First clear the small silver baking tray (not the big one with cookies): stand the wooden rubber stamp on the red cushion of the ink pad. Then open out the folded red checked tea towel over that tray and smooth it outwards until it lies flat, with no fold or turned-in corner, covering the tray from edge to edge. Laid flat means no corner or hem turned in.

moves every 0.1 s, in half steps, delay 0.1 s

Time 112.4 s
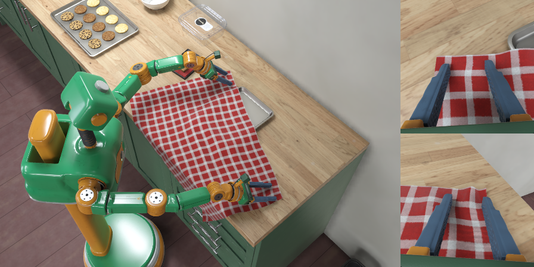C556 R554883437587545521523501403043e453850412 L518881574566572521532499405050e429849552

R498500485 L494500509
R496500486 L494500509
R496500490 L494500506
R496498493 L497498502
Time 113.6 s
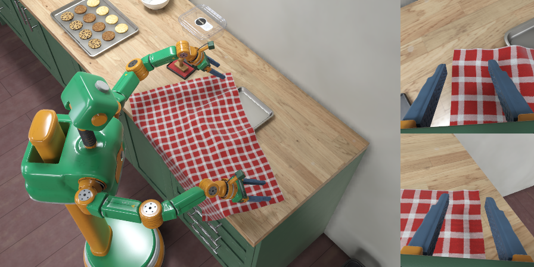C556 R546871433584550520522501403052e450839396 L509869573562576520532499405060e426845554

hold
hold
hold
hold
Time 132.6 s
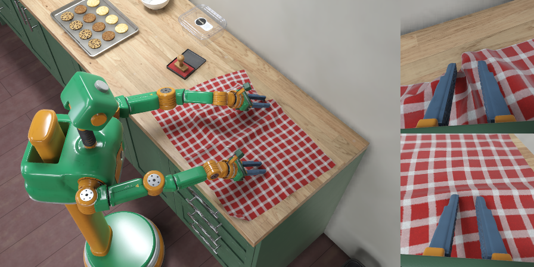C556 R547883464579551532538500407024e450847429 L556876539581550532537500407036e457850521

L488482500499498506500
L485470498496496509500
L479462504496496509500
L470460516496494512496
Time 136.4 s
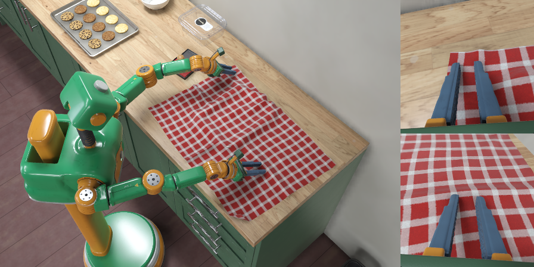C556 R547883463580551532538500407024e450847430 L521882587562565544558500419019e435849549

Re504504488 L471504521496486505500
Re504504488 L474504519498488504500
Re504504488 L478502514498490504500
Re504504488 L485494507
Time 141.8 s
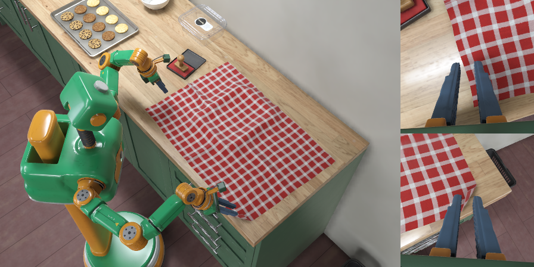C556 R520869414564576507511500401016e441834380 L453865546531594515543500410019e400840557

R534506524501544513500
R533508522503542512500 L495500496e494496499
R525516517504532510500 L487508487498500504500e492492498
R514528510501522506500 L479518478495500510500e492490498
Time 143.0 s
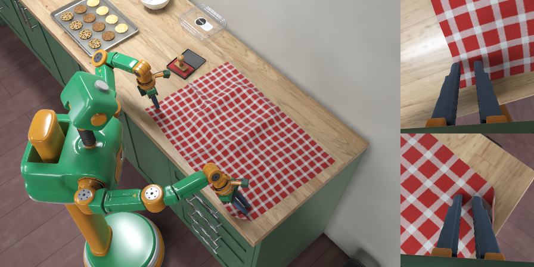C556 R530883421551584484469501405018e453837410 L444879535512599506544500410019e395835556

R495506489 L500516496
R495506484501502502511 L500512496
R494506483
R494506483501500502512 L496502498
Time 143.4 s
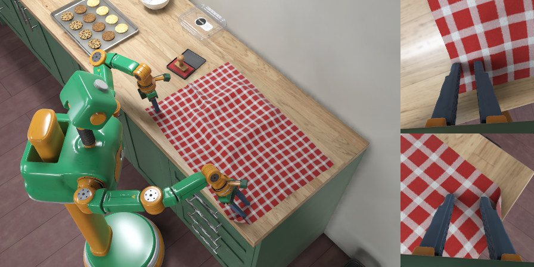C556 R529883420551584484469501405039e453837408 L444883535512599506544500410019e394835556

R495506484 L493502497
R495506484500500500508 L490502495
R495506484 L487502494
R495506484501500502504 L487502494
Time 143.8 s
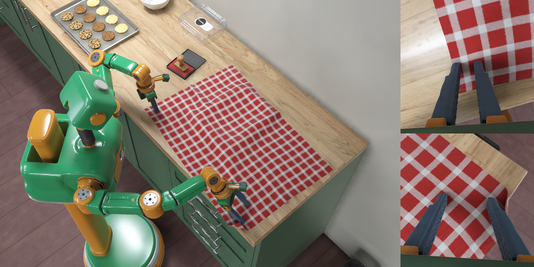C556 R528883417551584484469500405058e452837404 L443883535513599506544500410019e392834555

R497506488 L490502495
R498506489 L492502498
L494502499
hold
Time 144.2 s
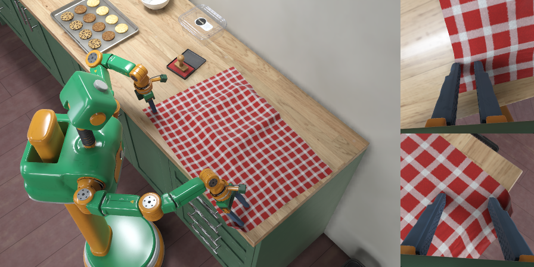C556 R528883415551584484469500405062e452837402 L441883534513599506544500410019e390834555

hold
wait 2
R500496496 L497492499
R497486495502500499503 L496482500502500499507
R491470496501496497500 L496470509502500496500
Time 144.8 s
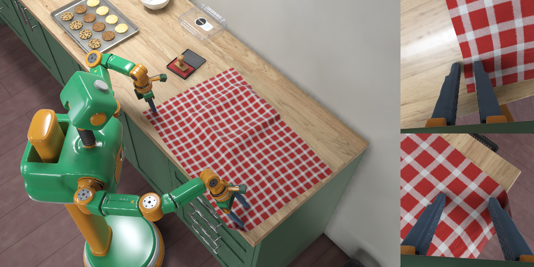C556 R528883415551585484469500405063e452837402 L441882535513599506544500410020e390834555

R482454497500490496506 L494460520503498493515
R475440497497484492500 L492456536505496490500e469482484
R469434496498478489505 L492452547508494486514e457478477
R467432492498476489500 L493450549509494485500e458478474
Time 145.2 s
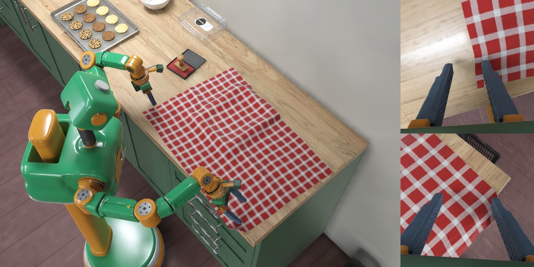C556 R524872415556582488478500402076e449832395 L440873541519598509545499411052e385833553

R470434493498478489505 L496450550511494484514e466488479
R473442495499480491500 L495452553511494484500e476498484
R476452496497482492500 L495452553509496485511
R485472498 L496456547510496486500
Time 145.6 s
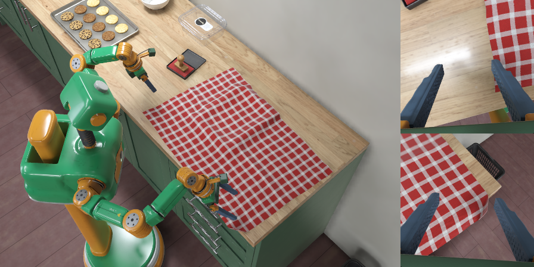C556 R518858413564577497495500400080e443828385 L439862552530594516549499413079e377830548

R494490499500496500500 L496464538509496487500
L498480523505496492500
R499502498 L497494507503498498500
hold
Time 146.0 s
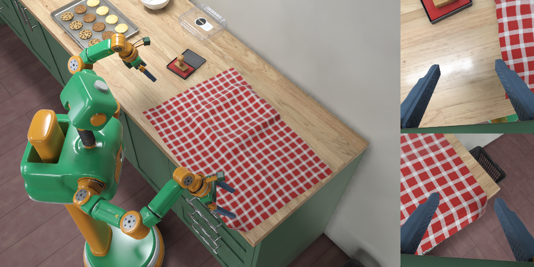C556 R517856414564577499498500400080e442827383 L438856560536591521551500414080e375831547

hold
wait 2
L499500498
L502500499
hold
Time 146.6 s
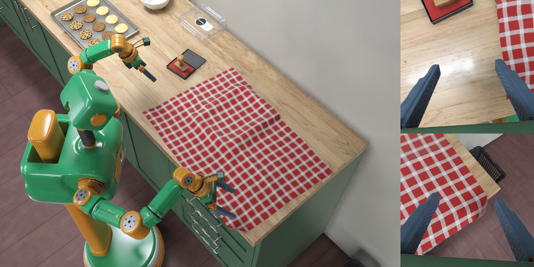C556 R517856414564577499498500400080e442827383 L438856559536591522551500414080e375831547

hold
hold
R505504511501498497491 L526502500501500497490
R515512524501494497476 L559506503503498493474
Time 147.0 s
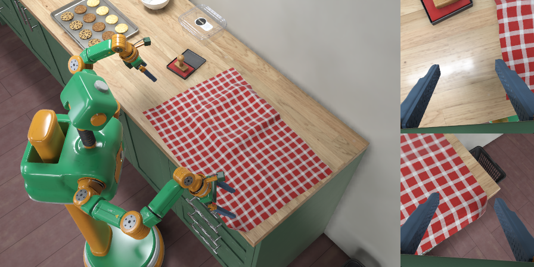C556 R517856414565576499498500400080e442827383 L439856560537591522551500414080e375831547

R524518535501492497500 L583508505505498492500
R525520541500490496485 L596508506506498491484
R524518542500490496500 L601508507507498489500
R524518542501490497486 L601506507506498487485
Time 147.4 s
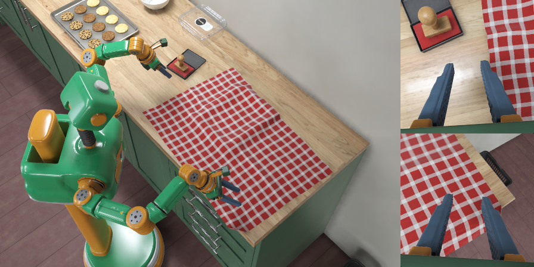C556 R523860422566575503505500400041e445829388 L458858561540588526553501415038e387828552

R524518542502488496500 L600506508506498487500
R522518538501490494497 L597506508506498487497
R520518535501492494500 L588514513506498487500
R517518532502492496500 L578520522506498487500
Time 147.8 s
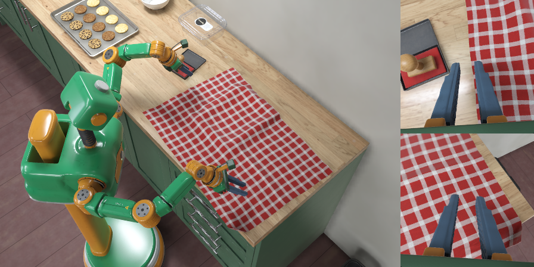C556 R528864432568573508512500401024e449831394 L480860564546584529554500416020e406831556

R517518532501492497500 L576522528508498486500
R518520533500492496500 L582524533509500485500
R520522535501492494500 L589528536509500485500
R523522537503492493500 L590530538508500483500
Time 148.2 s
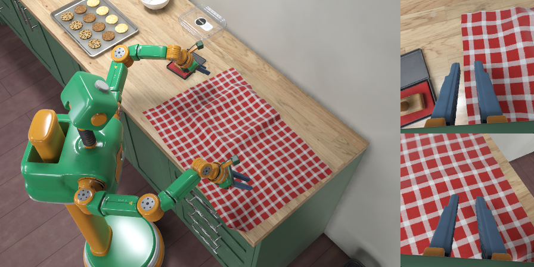C556 R533869439569571512518500402024e451834401 L498865571552578534555501416020e415828554

R523524537501492494500 L590530538508502483500
R520524535501492494500 L585528538511502484500
R516526530502494496500 L572530533509500485500
R510530520501496497500 L549534521507500489500
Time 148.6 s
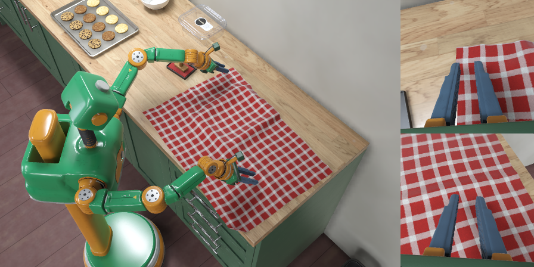C556 R539875448571569517524500403024e453838409 L518873579559570539554501416020e430824548

R503532508 L525534510
R497530499 L508528502
R494524499 L499522498
R493518497 L496516498501500497500
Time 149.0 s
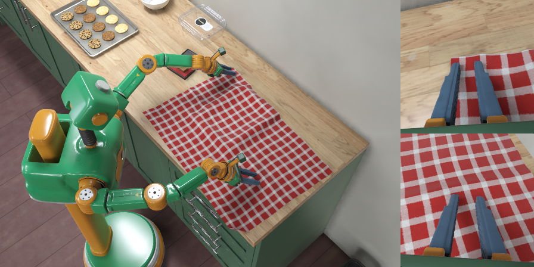C556 R541882450571568518525500403024e453842414 L524880581562567540554500416020e437829545

R494512499 L494510499
L492510503
R500504507501498497500 L491510508499498503500
R503504517501496494500 L487510517499494503500
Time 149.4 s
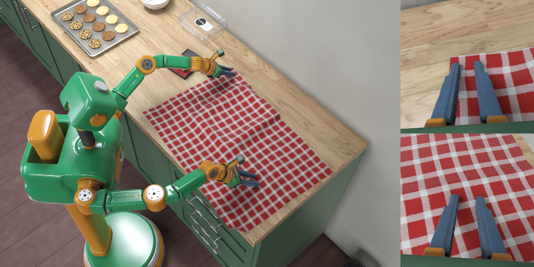C556 R540883450572567519526500403024e453844414 L523881582563566541554500416020e437830545

R506504525502494492500 L483512525498492501500
R509504530504492491500 L481512531498492501500
R511504533505492490500 L481512531499492503500
R511504533504492488500 L481512531499492503500
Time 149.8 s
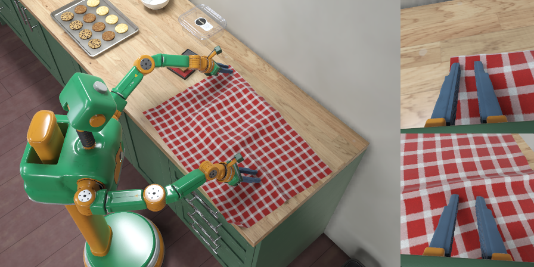C556 R542883456576561525531500405024e453846416 L520881587561566544559500419020e436830546

R510504531503492489500 L481512531498492504500
R510504531504492491500 L484512527498494504500
R507504526503494493500 L487512520499496503500
R504504518501496494500 L490512514499496503500
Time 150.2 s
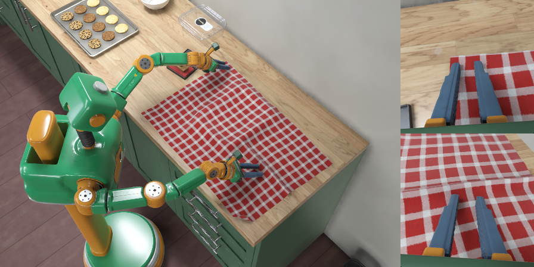C556 R544883462579554530536500407024e452848420 L517881591560566546561499421020e435831547

R500498512 L492512510
R497486502
R491472489499504503500
R484464470498510508500
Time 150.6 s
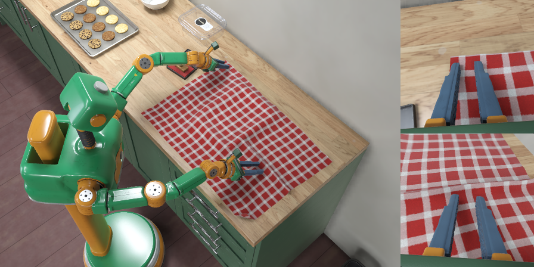C556 R544881462579553531536500407024e452847420 L517881592559566547562500422020e435831547

R480462449497518514500
R476462428494528520500
R473466415494534525497
R471474409495536527500
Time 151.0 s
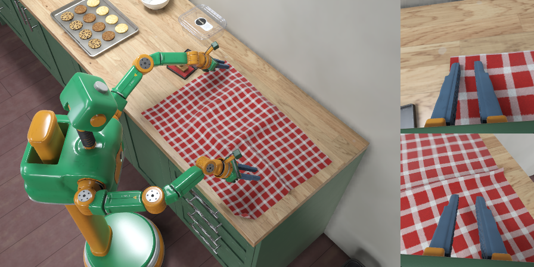C556 R540872449576563516520500402024e453840411 L517881592559566547562500422020e435831547

R469484406496540528495
R465496406499542529500
R464502412502540525496
R469504420502536522500
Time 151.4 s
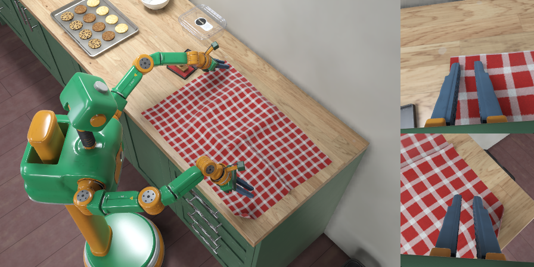C556 R533869428564577495491501400012e452833407 L517881592559566547562500422020e435831547

R478504446502526518500
R487502475
R493502497499504503500
hold
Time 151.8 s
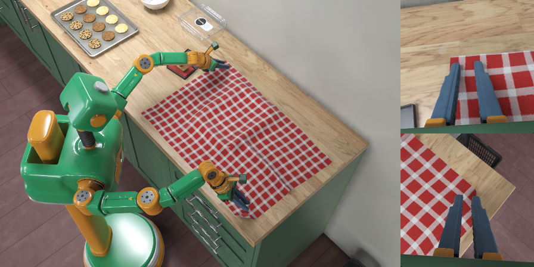C556 R529870418555583487476501403012e451831406 L517881592559566547562500422020e435831547

hold
hold
hold
R501500506
hold
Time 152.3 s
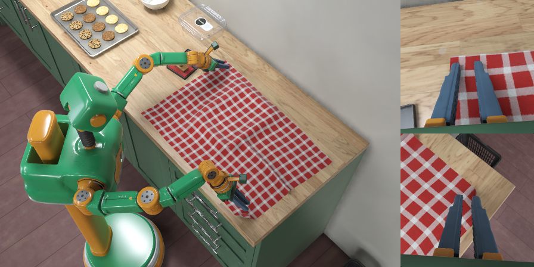C556 R530870418554583487475501403012e451831407 L517881592559566547562500422020e435831547

R499502506
hold
R499500503
hold
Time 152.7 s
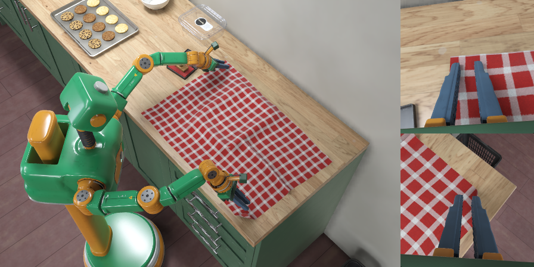C556 R530870418554583487475501403012e451832407 L517881592559566547562500422020e435831547

R503508508
R508520516
R512530519
R511538517499498498500
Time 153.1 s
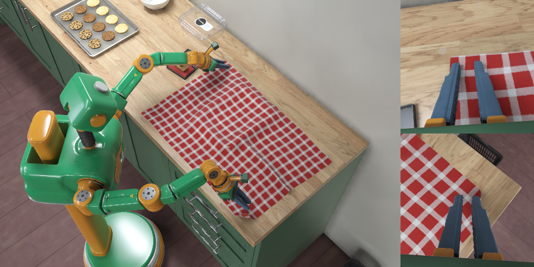C556 R531873420554583487475501403012e452833410 L517881592559566547562500422020e435831547

R505540511
R501536502
R497526492
R494516483
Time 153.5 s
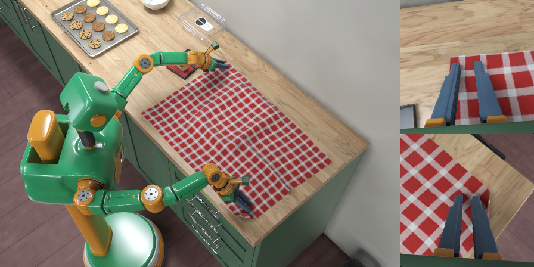C556 R532882421555583487476500403012e453838409 L517881592559566547562500422020e435831547

R492506479
R492502479
R492500479
R493500478
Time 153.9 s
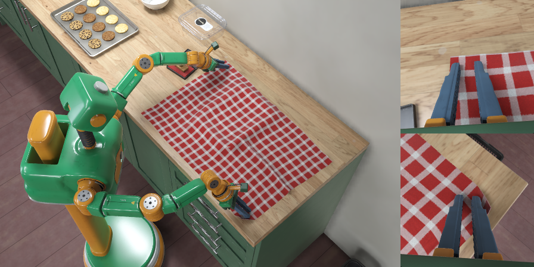C556 R531883416555582487476501403012e452838404 L517881592559566547562500422020e435831547

R493502478
R494504483
R495504489
R498506497
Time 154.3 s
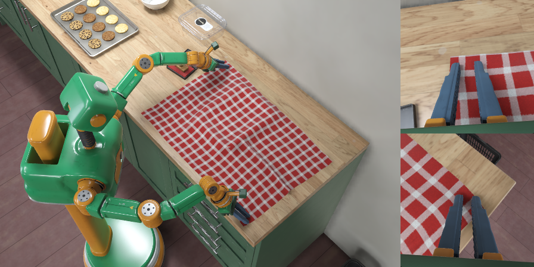C556 R530883411555583487476501403012e451838398 L517881592559566547562500422020e435831547

R498508501
L496510505
R497508499 L494510506
R495508496 L493508507
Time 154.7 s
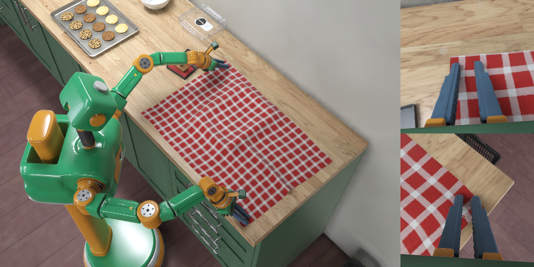C556 R530883411556582487476500403012e451839397 L517881592559566546562500422020e435831547

R491508494 L492508510
R490508492 L492508510
R493508493 L493508507
L493508504
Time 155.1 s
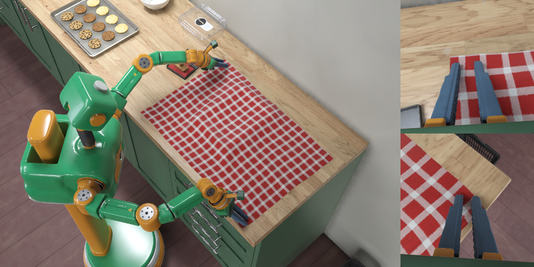C556 R528883410556582487477501403012e450839395 L516881594559566546562500422020e434831548

hold
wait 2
R497502499
R497494499
R500480500
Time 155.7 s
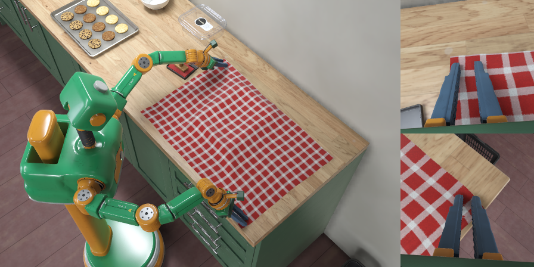C556 R528883409555582487476500403012e450839394 L516881594559566546562500422020e434831548

R499468503
R498458504
R497452502
R498454501
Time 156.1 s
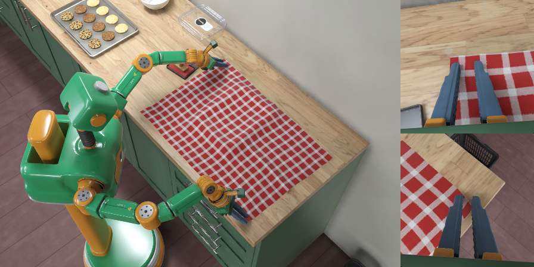C556 R528877409555583487476500403012e450835396 L516881594559566547562500422020e434831548

R498462501
R498478501
hold
hold
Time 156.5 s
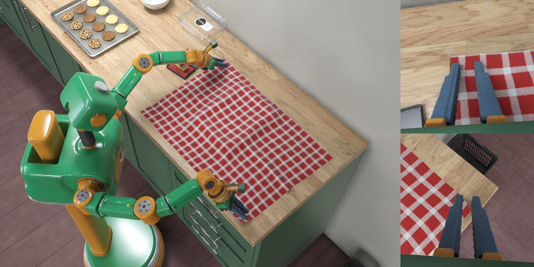C556 R528869409555583487476500403012e450831398 L516881594559566547562500422020e434831548

hold
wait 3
R500500500
hold
hold
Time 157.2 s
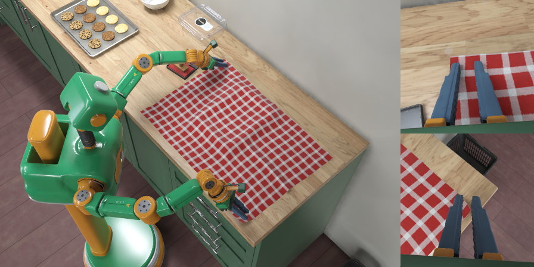C556 R528869409555583487476500403012e450831398 L516881594559566547562500422020e434831548

hold
R494516506 L496498500
R494532509 L496486500
R493542507 L494470494498500501500
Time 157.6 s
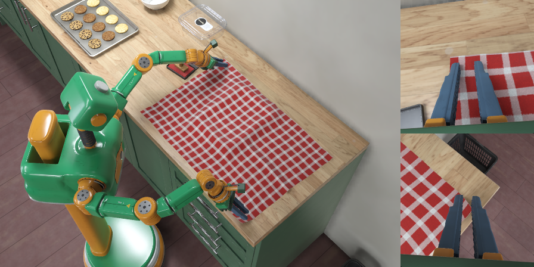C556 R528872410555583487476500403012e450833396 L516880595558567546562500422020e433831548

R489546505 L487458482498500504534
R489540497 L473452465495502508500
R492532495 L464448450492502510540
R494522494 L453452440490502514528
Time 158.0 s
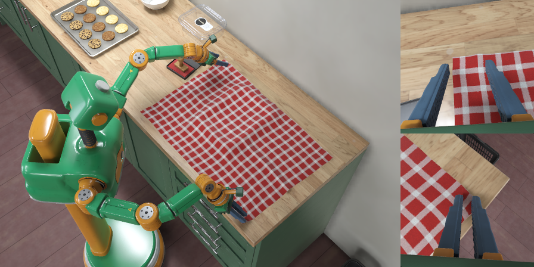C556 R527880411555583487476500403012e449836394 L512871590556571544562500421063e430827549

R497518495 L441458433489504516500e461484510
R498512497 L430466430488504515500e456496516
R497508499 L423472430488504515500e456504516
R497508499 L420478432489504516500
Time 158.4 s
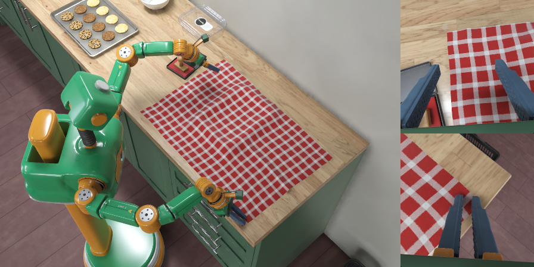C556 R527883410555582487476500403012e449838393 L497862574548580536560500420080e417824553

L416482434489506516500
L414484445491506515500
L413486460493504511500e474540514
L423492475495504510500e479538511
